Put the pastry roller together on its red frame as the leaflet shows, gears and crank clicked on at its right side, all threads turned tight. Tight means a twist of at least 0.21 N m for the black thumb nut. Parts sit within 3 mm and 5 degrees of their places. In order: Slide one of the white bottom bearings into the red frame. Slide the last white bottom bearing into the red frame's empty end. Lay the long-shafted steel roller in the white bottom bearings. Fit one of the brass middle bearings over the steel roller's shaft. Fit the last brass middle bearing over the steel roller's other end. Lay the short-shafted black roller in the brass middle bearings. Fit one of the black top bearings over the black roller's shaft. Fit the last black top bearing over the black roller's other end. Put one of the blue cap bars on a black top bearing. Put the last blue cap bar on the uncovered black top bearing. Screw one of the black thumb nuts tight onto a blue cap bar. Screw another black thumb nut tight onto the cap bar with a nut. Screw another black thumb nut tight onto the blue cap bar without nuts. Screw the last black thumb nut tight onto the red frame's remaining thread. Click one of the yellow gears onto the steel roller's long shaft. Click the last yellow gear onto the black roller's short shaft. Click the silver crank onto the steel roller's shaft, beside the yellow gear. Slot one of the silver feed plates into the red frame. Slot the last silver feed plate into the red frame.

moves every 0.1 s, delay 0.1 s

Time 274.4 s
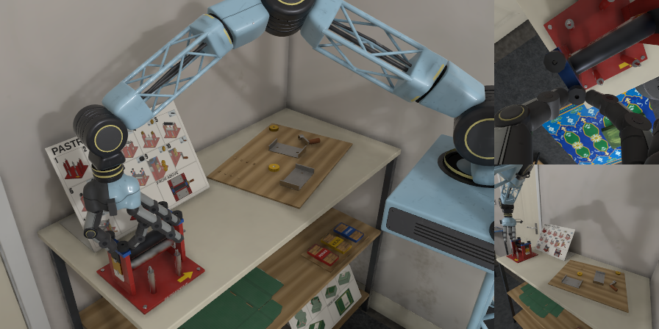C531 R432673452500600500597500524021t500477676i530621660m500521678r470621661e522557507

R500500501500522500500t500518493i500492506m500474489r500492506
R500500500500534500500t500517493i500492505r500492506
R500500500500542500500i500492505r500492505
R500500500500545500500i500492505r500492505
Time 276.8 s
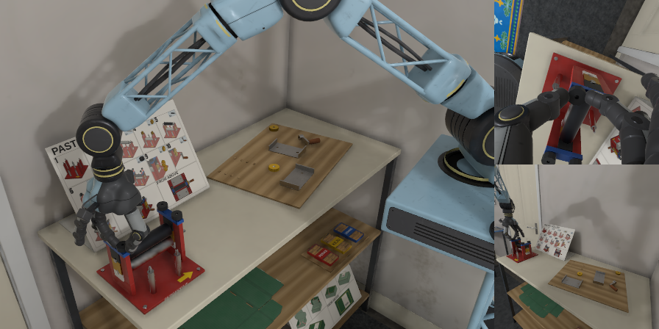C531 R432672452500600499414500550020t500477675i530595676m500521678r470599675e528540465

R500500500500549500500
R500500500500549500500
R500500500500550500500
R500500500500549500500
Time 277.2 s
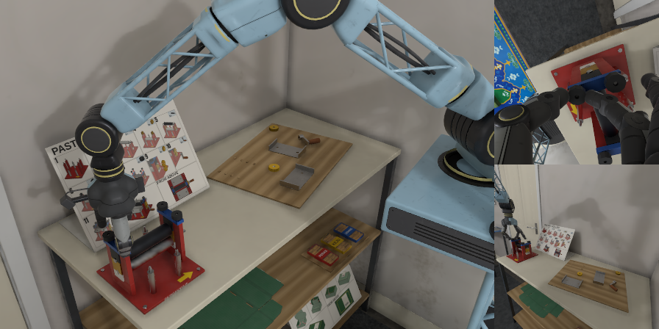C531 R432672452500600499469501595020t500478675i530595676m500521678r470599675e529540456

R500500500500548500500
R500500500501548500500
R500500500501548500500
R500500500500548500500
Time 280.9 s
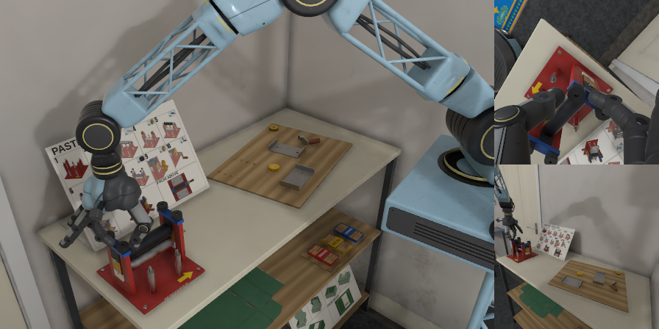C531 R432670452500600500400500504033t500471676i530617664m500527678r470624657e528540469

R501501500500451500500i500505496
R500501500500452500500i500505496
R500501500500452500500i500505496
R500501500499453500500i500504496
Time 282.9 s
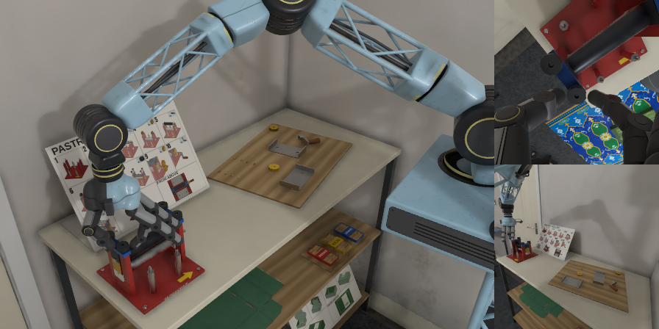C531 R432672452500600501598500518029t500473676i530620661m500525678r470624657e522556506

R501501500500496500500t500505500m500499500
Rt500504499m500493498r500499501
Rt500511496i500500499m500482493r500496504
Rt500517493i500496503m500472488r500493506
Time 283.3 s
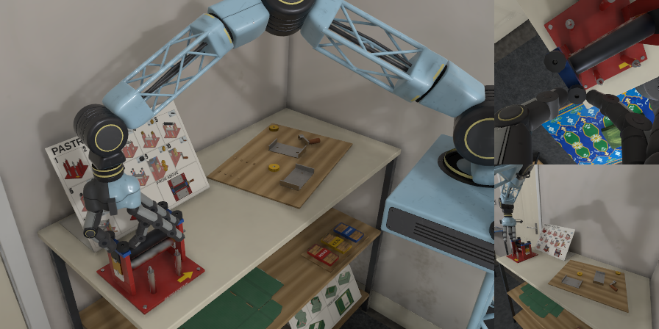C531 R432672452500600500597500525024t500476676i530620661m500523678r470624657e522557507

R500501500500506500500i500494505r500492506
R500501500500514500500t500518493i500495504m500473489r500492506
R500501500500526500500i500496503r500492506
R500501500500537500500m500474489r500492505
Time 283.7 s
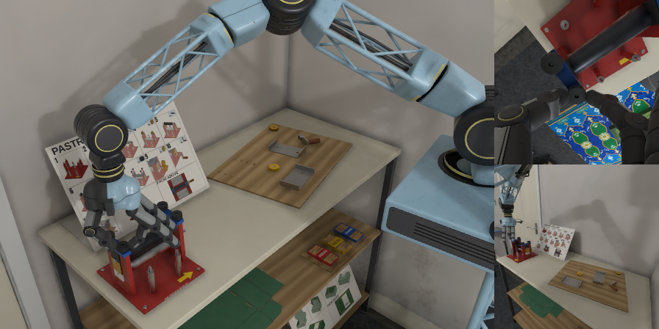C531 R432672452500600500599500511021t500477675i530612667m500521678r470615664e522556506

R501501500500543500500i500497502r500492505
R501501500500545499500t500517493r500492505
R501501500500546499500i500498501r500492505
R501501500500547500500r500492505
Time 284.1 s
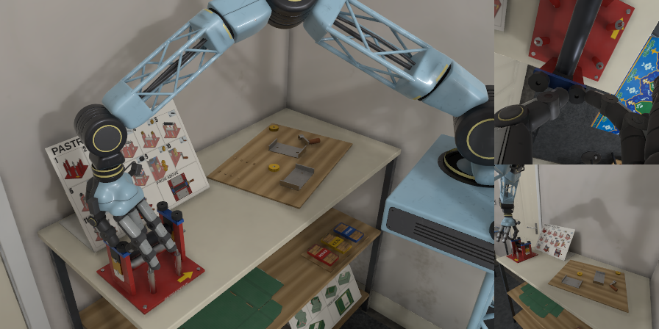C531 R432672452500600500587500450021t500477675i530608670m500521678r470605671e523552501

R501501500500547500500t500517494i500498501r500491504
R501501500500548500500i500496502
R501501499500548499500
R501501499500548499500i500496502r500499501
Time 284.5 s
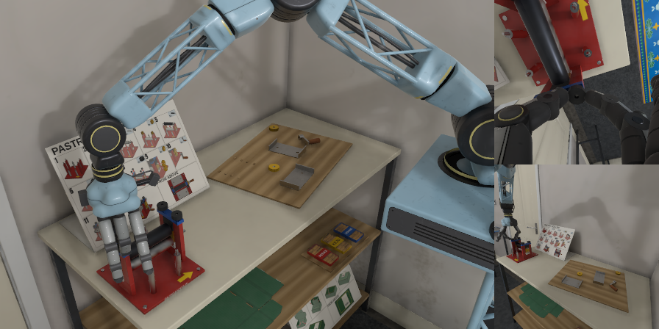C531 R432672452500600500535500406021t500477675i530605672m500521678r470595676e524548493

R501501499500548500500i500495502m500475490
R501501499500548500500
R501501499500547500500i500495502
R501501499500547500500i500495502
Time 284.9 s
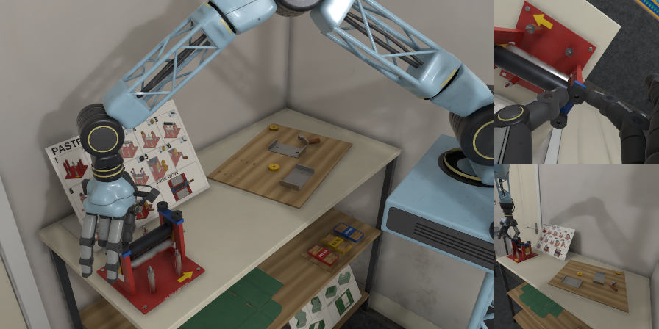C531 R432672452500600500466500406021t500477676i530599674m500521678r470595676e525544485

R501501499500548500500
R501501499500549499500
R501501499500550499500
R501501499500550500500
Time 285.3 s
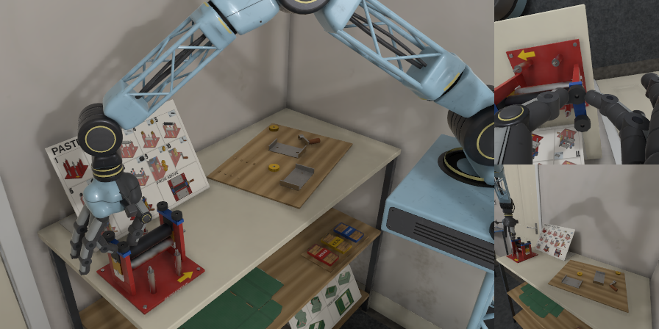C531 R432672452501600500413500451021t500477675i530595676m500522678r470595676e526542477

R501501499500550500500
R501501499500550500500
R500501499500550500500
R500501499501549500500
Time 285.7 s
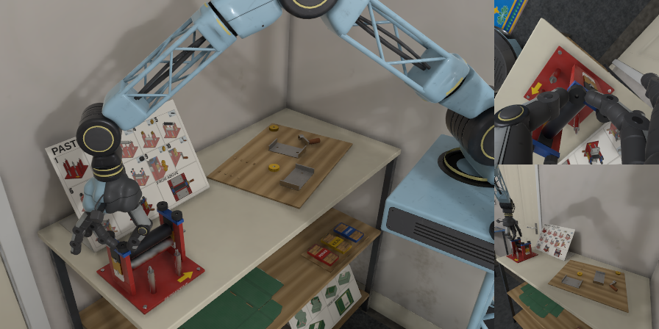C531 R432672452500600499402500522021t500477675i530595676m500522678r470595676e527540468

R500501499501549500500
R500501499500550500500
R500501499500550500500
R500501499500550500500
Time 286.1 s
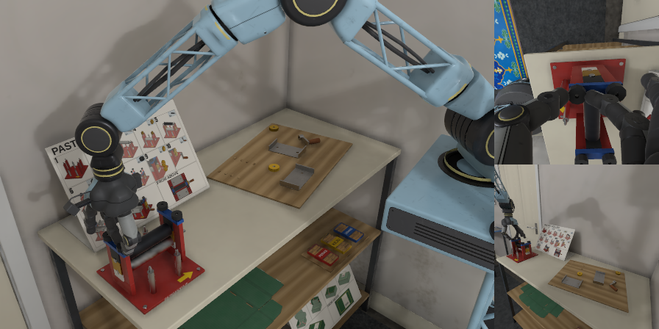C531 R432672452500600499442501581021t500477675i530595676m500522678r470595676e529540459

R500501499501550500500
R500501500501549500500
R500501500501548500500
R500501500500548500500
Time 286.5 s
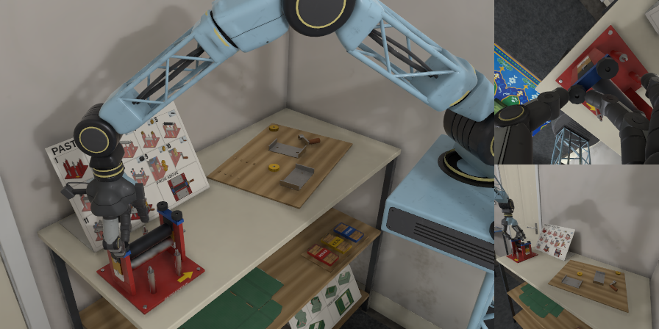C531 R432672451500600500510500599021t500478675i530595676m500522678r470595676e530541450

R500501500500548500500
R500500500501548500500
R501500500501548500500
R501501500501548500500
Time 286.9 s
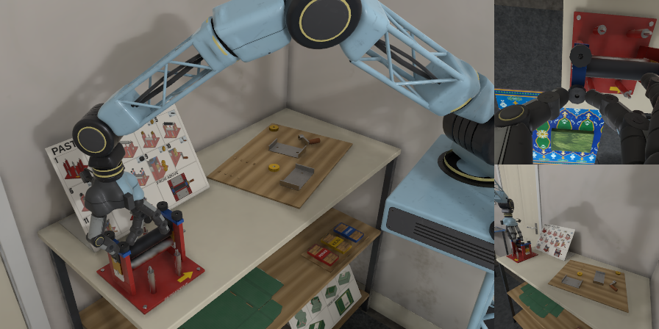C531 R432672451499600500572500569021t500478675i530595676m500522678r470595676e531543442

R501501500500546500500
R501501500500542500500t500515494m500477490
R501501500500533500500t500507498m500489497
R501501500501522499500t500499500m500500501
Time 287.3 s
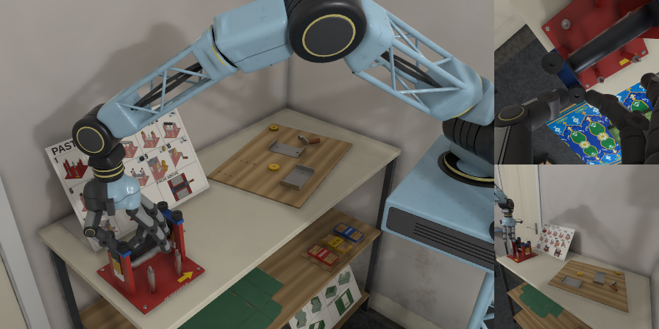C531 R432672451499600500599501512021t500477676i530595676m500522678r470595676e531545434

R501501500500511499500m500501500
R501501501500504500500
Rt500500499m500501499
Rt500499500m500502500
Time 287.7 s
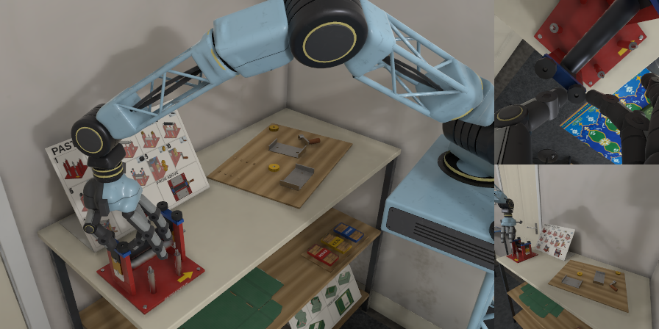C531 R432672451499600500600501496025t500475676i530595676m500523678r470595676e532547432

R500501500t500497500m500504500
R500501500500498500500t500496500
R500500500500492500500
R500499500500484500500t500498500i500513493r500513493
R500497501500472500500i500517491r500517491
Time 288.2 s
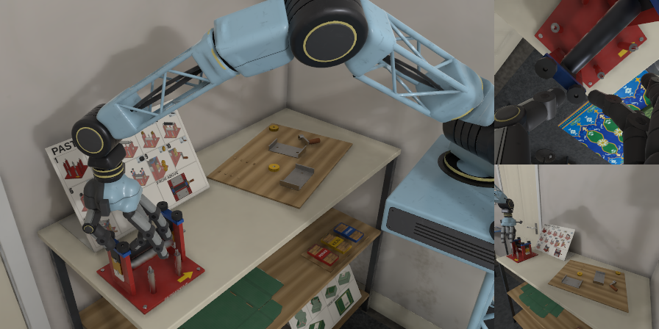C531 R432672451499600500600501501032t500471676i530595676m500527678r470595676e532547432

R500497501500463500500i500517490r500520487
R500498501500456500500i500515490r500515489
R500500500500453500500i500513490r500513490
R500502500500452500500i500510492r500509493
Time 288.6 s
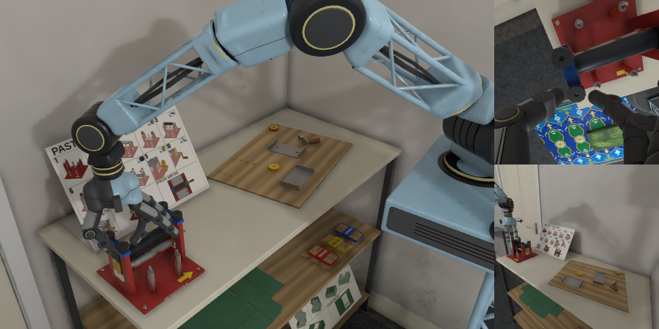C531 R432670451500600500587500549033t500471676i530614665m500527678r470615664e531544438

R501504501499452500500i500506495
R500505500499455500500
R500505501499460500500r500501499
R500504500500469500500t500504500m500497500
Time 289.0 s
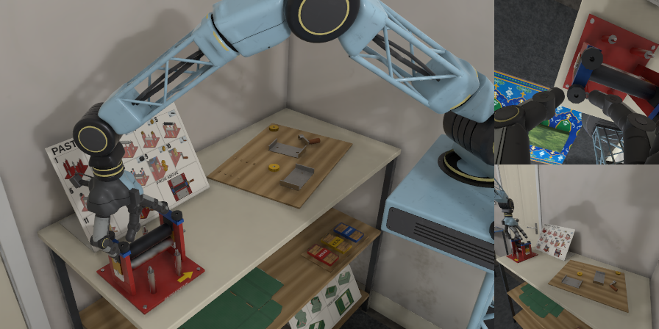C531 R432672452500600500535500593033t500471676i530624657m500527678r470624658e530541446

R501503500500479500500t500505500m500495500
R501502499500488500500t500505500m500495500
Rt500505500m500495500
Rt500505500m500500499
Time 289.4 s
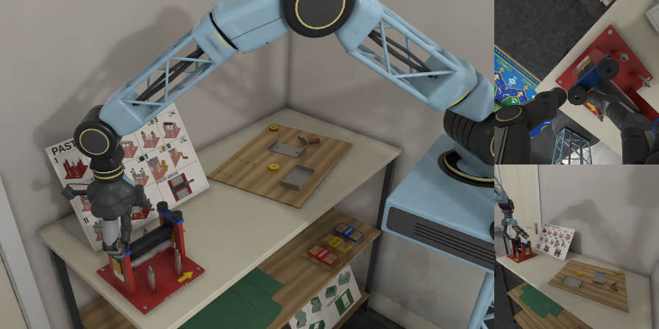C531 R432673452500600500501500600026t500475676i530624657m500524678r470625657e529541450

Rt500507498i500499501m500489496r500499501
Rt500520491i500494505m500468485r500494505
R500502501500504500500t500531484i500493506m500451472r500493506
R500501501500512500500t500534481i500492506m500448467r500492506
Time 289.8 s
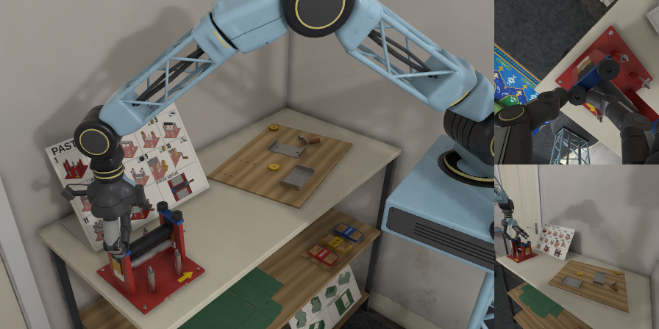C531 R432673451500600500501500600021t500477676i530623658m500522678r470623658e529541450

R500501500500522500500t500534481i500492506m500449468r500492506
R500501500500532500500t500534482i500492506r500492506
R500500501500538500500i500492505r500492505
R500500501500541500500i500492505r500492505
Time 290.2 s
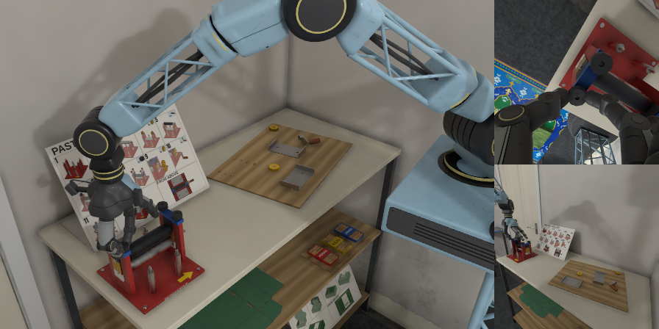C531 R432673451500600500530500595019t500479675i530613666m500521677r470613666e530542447

R500501501500541500500i500492505r500492505
R501501501500541500500i500492505r500492505
R501501501500541500500i500492505r500492505
R501501501500540500500
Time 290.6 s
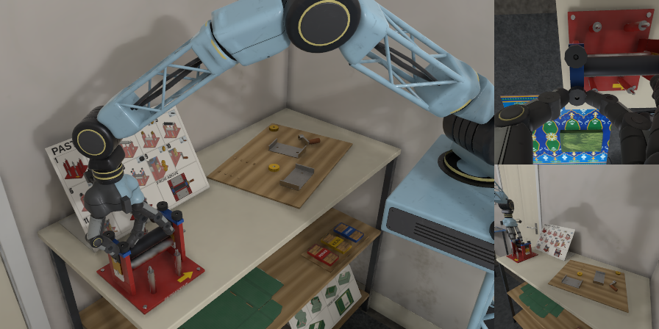C531 R432673451500600500578500562019t500479675i530603672m500520677r470604672e530544440

R501500501501534500500
R501501501501525500500
R501501501500515500500
hold
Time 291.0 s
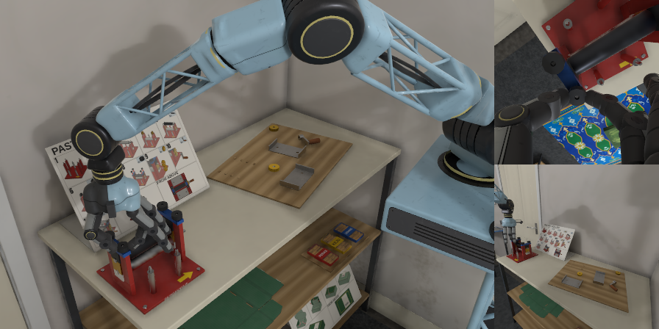C531 R432673451500600501598500519019t500479675i530598675m500520677r470598675e531546434

hold
R501500501t500526488m500460479
R501498501t500509497m500485495
R501494501t500499500m500499500
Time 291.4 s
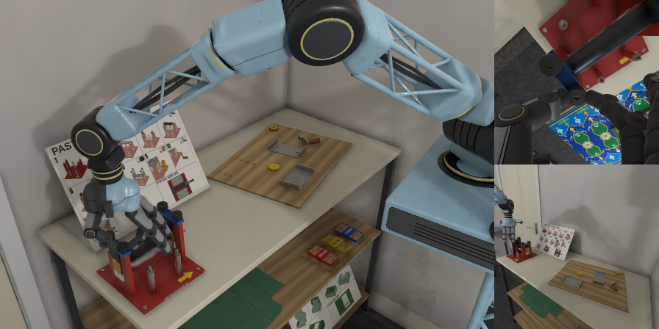C531 R432673451500600500599500514019t500478675i530598676m500521677r470598675e531547434

R501490501m500501500
R501486501t500500499
R501487500
R500493500t500495500i500512493m500505500r500512493
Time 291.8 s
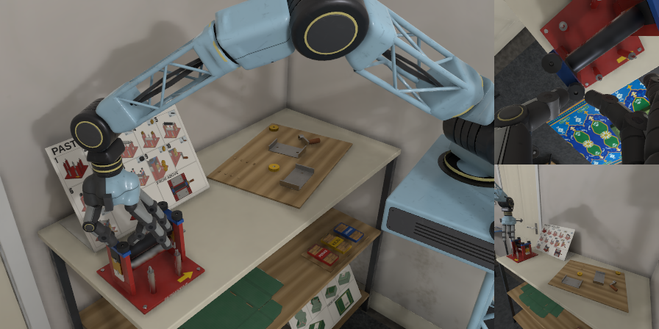C531 R432668452500600500599500514021t500477675i530598676m500521677r470598676e532545434

Rt500494501i500516491r500515491
Ri500515490m500505501r500515490
Rt500496501i500512491r500513491
Ri500509493r500510492
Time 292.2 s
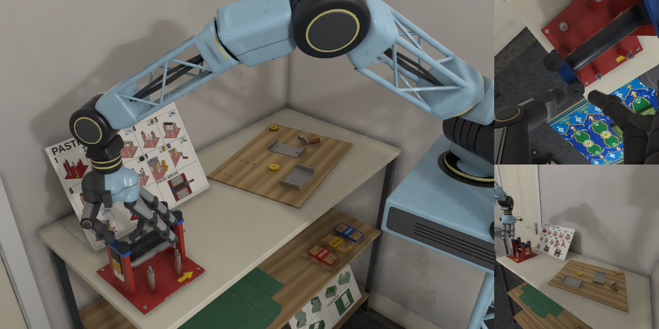C531 R432667452500600500599500513031t500472676i530613666m500526678r470613666e533544434

Rt500490504i500507495m500510503r500507494
R500501500t500470506i500505496m500530505r500505496
Rt500451503i500504497m500549502r500504497
Rt500447497i500503497m500551497r500503497
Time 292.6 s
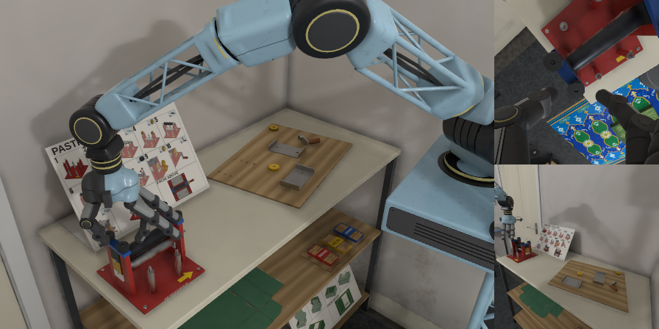C531 R432667452500600500599500513068t500455681i530622660m500546683r470623659e533544434

Rm500536494r500501499
Ri500502498r500501499
Rt500490497i500504496m500506498r500504496
Rt500495498r500503497
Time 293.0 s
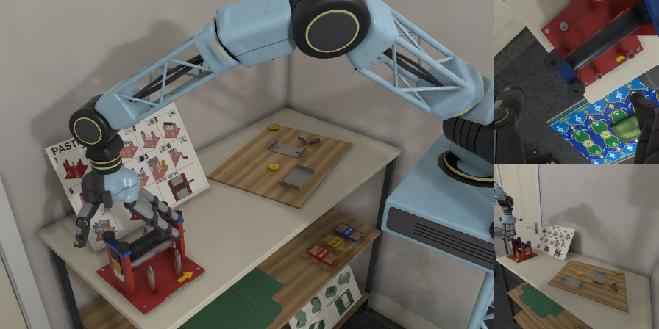C531 R432667452500600500599500513152t500411677i530622660m500590678r470622659e533544434

R501500502t500499499i500503497m500498500r500502498
R506497508500501500500t500504499m500494500
R512494518t500507499m500491500
R519493529499502500500t500509500m500490500
